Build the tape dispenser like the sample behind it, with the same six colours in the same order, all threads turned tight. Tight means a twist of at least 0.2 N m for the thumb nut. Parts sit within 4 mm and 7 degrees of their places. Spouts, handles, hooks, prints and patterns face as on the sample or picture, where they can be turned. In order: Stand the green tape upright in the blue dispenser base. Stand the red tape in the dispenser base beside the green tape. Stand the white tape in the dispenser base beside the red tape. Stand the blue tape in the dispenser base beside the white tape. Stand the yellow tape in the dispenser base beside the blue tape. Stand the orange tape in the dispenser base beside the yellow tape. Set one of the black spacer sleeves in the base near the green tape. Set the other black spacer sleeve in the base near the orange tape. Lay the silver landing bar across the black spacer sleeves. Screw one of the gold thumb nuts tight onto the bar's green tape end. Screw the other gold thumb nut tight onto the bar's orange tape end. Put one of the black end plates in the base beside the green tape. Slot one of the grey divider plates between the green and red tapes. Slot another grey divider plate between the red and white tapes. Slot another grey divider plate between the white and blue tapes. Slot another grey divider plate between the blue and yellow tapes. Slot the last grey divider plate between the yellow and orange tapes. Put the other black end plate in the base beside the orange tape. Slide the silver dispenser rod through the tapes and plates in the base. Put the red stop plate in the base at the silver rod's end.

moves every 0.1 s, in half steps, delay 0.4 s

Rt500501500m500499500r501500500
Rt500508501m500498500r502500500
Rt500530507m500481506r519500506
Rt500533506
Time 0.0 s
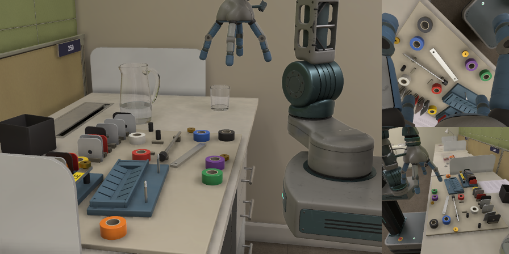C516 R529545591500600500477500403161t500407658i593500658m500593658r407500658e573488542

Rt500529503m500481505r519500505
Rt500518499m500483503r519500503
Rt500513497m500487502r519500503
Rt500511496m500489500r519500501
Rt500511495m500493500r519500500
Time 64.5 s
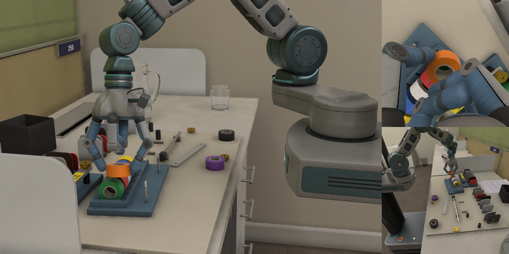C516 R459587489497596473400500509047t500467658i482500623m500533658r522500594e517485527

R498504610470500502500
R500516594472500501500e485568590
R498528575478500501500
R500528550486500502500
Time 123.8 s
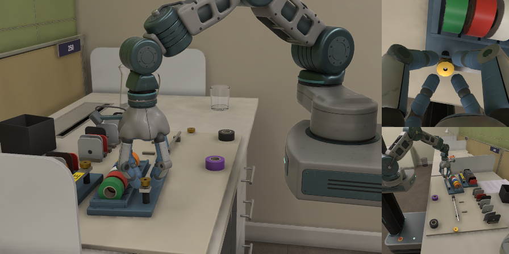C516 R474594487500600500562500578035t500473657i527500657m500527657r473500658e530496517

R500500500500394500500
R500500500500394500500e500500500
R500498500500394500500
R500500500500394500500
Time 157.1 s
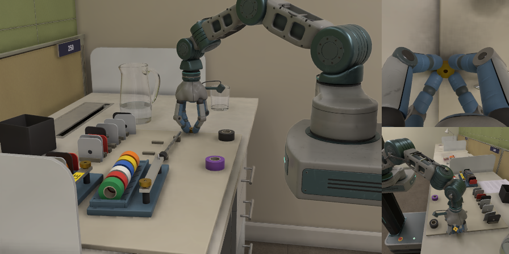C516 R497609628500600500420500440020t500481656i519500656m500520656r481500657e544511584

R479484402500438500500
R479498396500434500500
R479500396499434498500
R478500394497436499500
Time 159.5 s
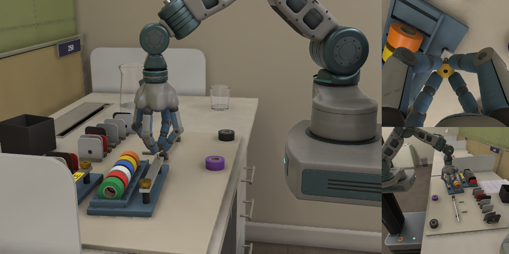C516 R477591529500600500593500464020t500481656i519500656m500520656r481500657e539489537

R500508500t500507497i483500492
R500508500
R500510500
R500512500t500504499i489500495m500491496r511500495
R500510500
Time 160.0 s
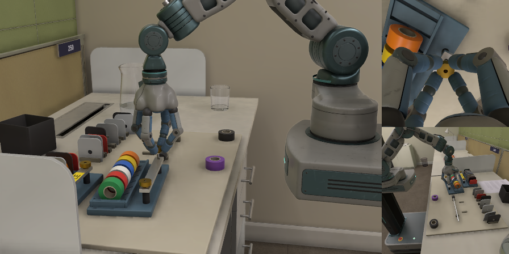C516 R477592530501600499593499464020t500481656i519500656m500520656r481500657e538490537

R500508500
R500504500t500504498
hold
Rr512500494
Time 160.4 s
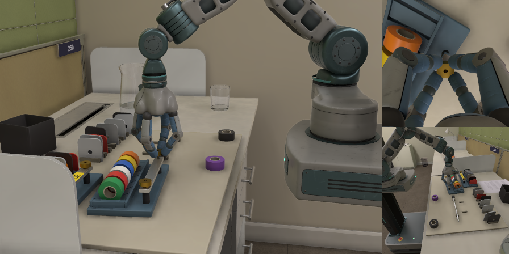C516 R477594530501600499593499464021t500481656i519500657m500520656r481500657e537491537

hold
R500500500500524500500
R500500500500566500500
R500502500502596499500t500505498i487500494m500489495r513500494e505508498
R500502500502606499500t500506497i486500493m500488494r514500493
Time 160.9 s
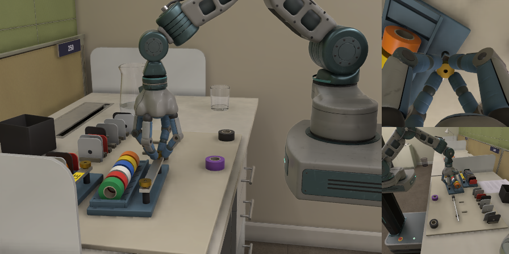C516 R477595530501600499593499464021t500481656i519500657m500520656r480500657e537491537

R500500500500608500500t500507497i484500492m500486493r516500492
R500502500499608498500i483500491m500485492r517500491
R500500500499608498500e498508501
R500500500502608499500
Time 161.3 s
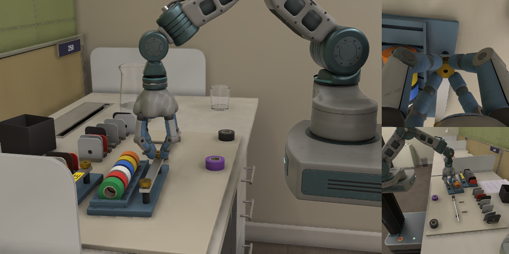C516 R477595530501600500564499423021t500481656i519500657m500520656r481500657e537492537

R500500500502606499500m500486493
R498502501500606500500
R498502501500608500500e504506500
R498500501500608500500
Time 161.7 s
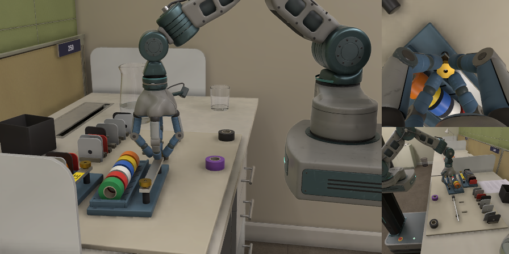C516 R477595530501600499491499400020t500481656i519500657m500520656r481500656e538492537

R498500501500608500500
R498502501500608500500e502506499
R498500501500608500500
R498500501500608500500
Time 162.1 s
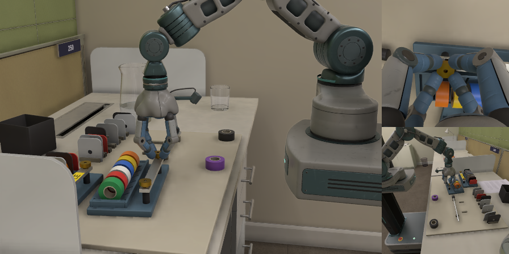C516 R477595530500600499423500436020t500481656i519500657m500520656r481500656e538493536

R498502501499608498500e503508501
R498502501500608500500
R498500501502608499500
R498502501502608499500
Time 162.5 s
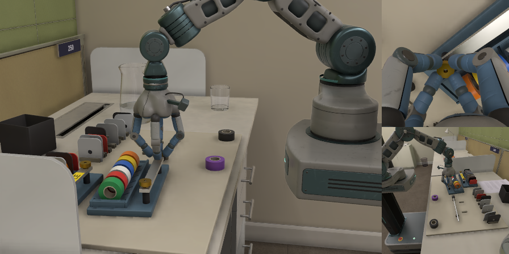C516 R477595530500600499400500509020t500481656i519500657m500520656r481500656e539494536

R498502501500608500500e502510499
R498500501500608500500
R498502501500608500500
R498502501502608499500
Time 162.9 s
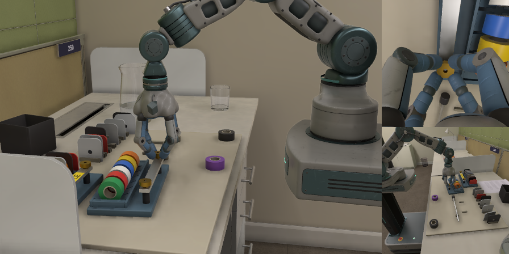C516 R477595530501600500436501577020t500481656i519500656m500520656r481500656e539494536

R500500500502608499500e503510497
R498502501500608500500
R500502500500608500500
R500502500502606499500
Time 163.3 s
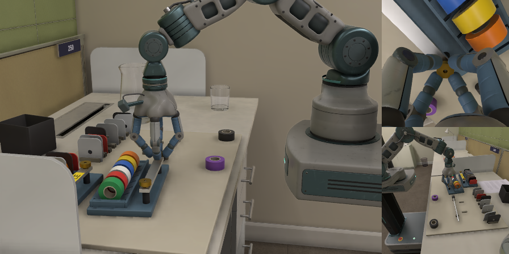C516 R477595530501600499510501600020t500481656i519500656m500520656r481500657e539495536

R500502500502584499500
R500502500500542500500
R500502500500512500500
hold
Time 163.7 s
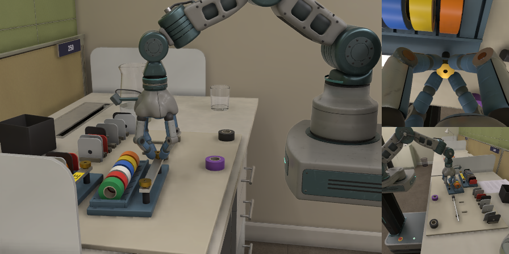C516 R477595530501600499577500563020t500481656i519500656m500520656r481500656e540496536

hold
Rt500504498i491500496m500493497r509500496
Rt500499500i499500500m500499500r499500500
Rt500498500i502500500m500502500r498500500
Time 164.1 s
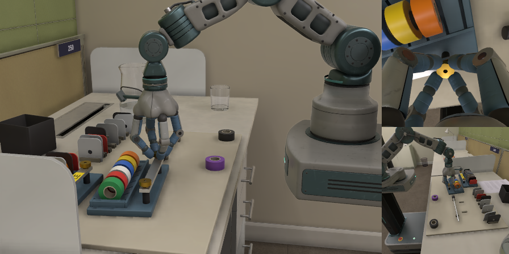C516 R477595530501600500592500539022t500480656i520500657m500521656r480500657e540496536

Rt500496500i504500500m500504500r496500500
R500502500t500496500
Ri503500500
Rt500497500i503500500m500502500r497500500
Rt500498501i503500501m500502501
R500496500500492500500t500498501i503500501m500502501r497500501
R500490500501480502500m500502501e507502497
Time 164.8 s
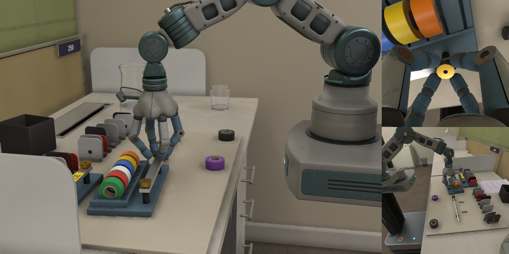C516 R477595530501600500592499539029t500476656i523500657m500524656r476500657e540496536

R503488501501454502500
R502494499501422502500t500499500
R498498501500402500500m500501500
R498500501500396500500
R500500500500394500500e500500500
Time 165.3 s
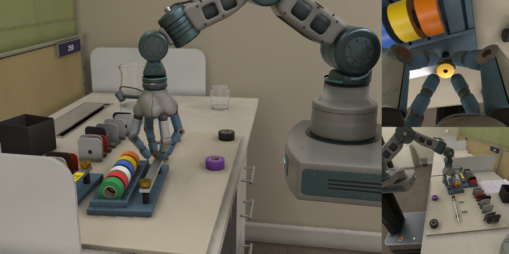C516 R477594530500600500589500545034t500474657i526500657m500526657r473500657e540496535

R502500499500394500500
R500500500500394500500
R500500500500394500500
R500500500500394500500e498498501
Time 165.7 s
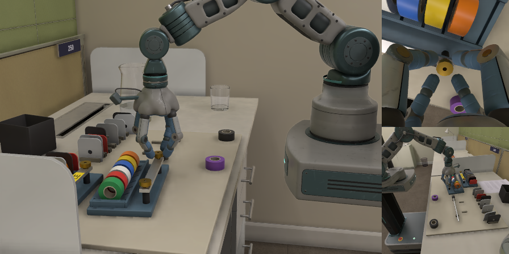C516 R477594530500600500544500590036t500473657i527500658m500527657r473500658e540494536

R500500500500394500500
R500500500500394500500
R500500500500394500500e498498501
R500500500502396499500
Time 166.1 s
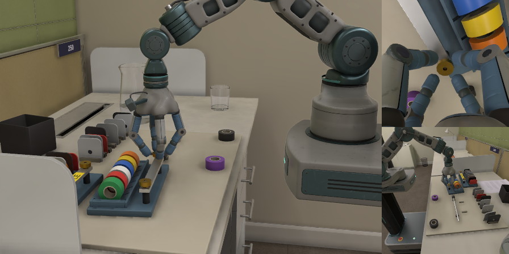C516 R477594530500600500468500595036t500473657i527500658m500527657r473500658e540494536

R500500500502396499500
R498500501500394500500
R500500500500394500500e500500500
R500498500500394500500
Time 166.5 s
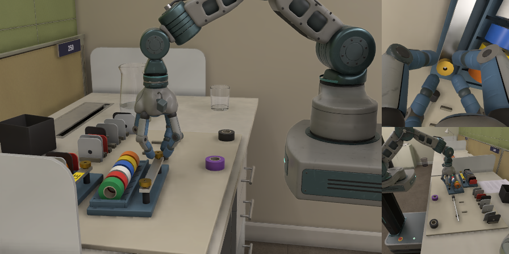C516 R477594530500600500411500546036t500473657i527500658m500527657r473500658e540493536

R501500497500394500500
R498500501500394500500
R500500500500394500500e500500500
R500500500500394500500
